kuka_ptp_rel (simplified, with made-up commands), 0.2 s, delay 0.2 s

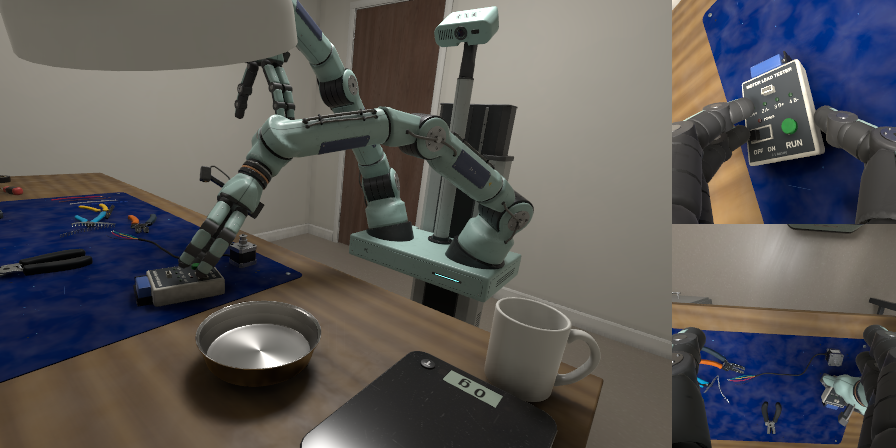R joints -21 37 -14 31 -80 156 -152, 616 -226 304, 0 0 -100, 0 100 0, 152, tips 0 -92 177, 15 90 178, -15 90 178. L joints -31 64 -16 46 -45 50 84, 905 -21 44, 68 6 -73, -36 -85 -40, 63, tips 0 42 177, 15 -39 178, -15 -48 178. Torso joints 277. Camera 1200 542 291, -73 -63 -26, -66 75 7

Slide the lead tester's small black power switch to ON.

R: PTP_REL {A1 -0.03, A2 0.06, A3 -0.05, A4 -0.09, A5 -0.07, A6 0.11, A7 -0.11}
L: PTP_REL {A1 -0.42, A2 0.55, A3 -0.52, A4 -0.37, A5 -0.49, A6 0.54, A7 -0.27}
L: GRIP(4.6)
L: SET_thumb({thumb_x 0.0, thumb_y -7.2, thumb_z -2.5})
L: SET_index({index_x 0.0, index_y 6.7, index_z -1.6})
L: SET_middle({middle_x 0.0, middle_y 7.7, middle_z -2.1})
